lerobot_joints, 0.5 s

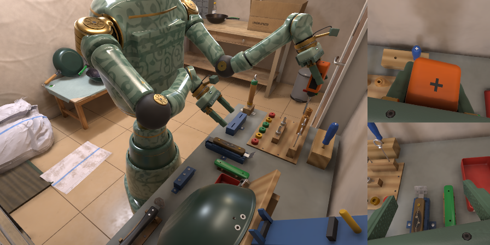R joints 74 17 -104 125 50 -122 -40, 425 -3 240, 80 12 -58, 18 -98 4, 96. L joints 58 -14 17 87 127 118 -61, 667 235 367, 64 -7 -77, -11 -99 0, 42. Torso joints 356. Base. Camera 667 -635 700, -46 66 -60, 82 57 0
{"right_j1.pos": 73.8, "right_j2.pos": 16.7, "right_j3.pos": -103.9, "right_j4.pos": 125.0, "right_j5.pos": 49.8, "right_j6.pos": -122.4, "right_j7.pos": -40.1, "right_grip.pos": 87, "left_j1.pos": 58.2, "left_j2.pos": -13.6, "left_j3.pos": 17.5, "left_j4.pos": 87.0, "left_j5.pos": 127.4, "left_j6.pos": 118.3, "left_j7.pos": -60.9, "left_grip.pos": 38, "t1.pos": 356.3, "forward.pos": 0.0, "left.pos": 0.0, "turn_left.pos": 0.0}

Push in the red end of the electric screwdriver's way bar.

{"right_j1.pos": 63.7, "right_j2.pos": 4.9, "right_j3.pos": -112.4, "right_j4.pos": 104.8, "right_j5.pos": 31.6, "right_j6.pos": -126.8, "right_j7.pos": -28.9, "right_grip.pos": 82, "left_j1.pos": 41.4, "left_j2.pos": -11.2, "left_j3.pos": -1.1, "left_j4.pos": 105.6, "left_j5.pos": 131.8, "left_j6.pos": 127.5, "left_j7.pos": -55.3, "left_grip.pos": 29, "t1.pos": 357.1, "forward.pos": 0.0, "left.pos": 0.0, "turn_left.pos": 0.0}
